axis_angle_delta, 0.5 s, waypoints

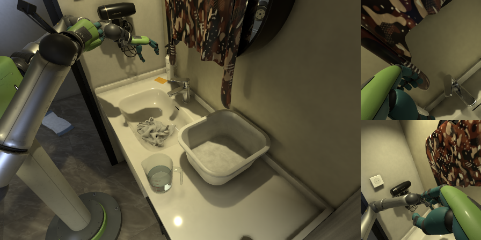R 415 104 1421, -66 61 -44, 54 79 29, 45, tips 22 46 122, 21 106 124, 4 106 125, -13 107 122, -28 104 102. L 513 512 1169, 24 24 -94, -81 -48 -33, 68, tips 15 -6 125, 21 -88 126, 4 -88 125, -12 -89 122, -27 -89 109. Camera 827 -497 1653, -12 73 -67, 99 14 -2

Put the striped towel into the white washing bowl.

right position: 4.6 3.5 -15.4; rotation: -0.69 -0.70 -0.20 30.7; gripper: 4.5; thumb: 0.0 0.0 0.0; index: 0.0 0.0 0.0
left position: 0.0 0.0 0.0; gripper: 6.8; thumb: 0.0 0.1 0.0; index: 0.0 0.0 0.0; ring: 0.0 0.0 0.0; little: 0.0 -0.2 0.0
